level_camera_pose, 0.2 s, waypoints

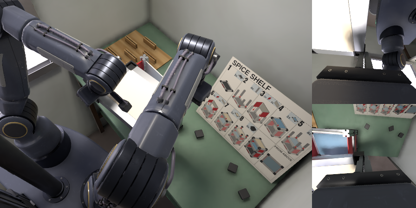R 90 622 391, 0 100 0, 74 0 -67, 3. L -193 619 425, -37 86 34, -67 0 -74, 3. Base. Camera 1746, 0 85 53, 100 0 0
R522655348500600500574500433003 L452655356463586534433500426003 B500500500

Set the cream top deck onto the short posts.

R522656347500600500573500432000 L452655357463586534431500427000
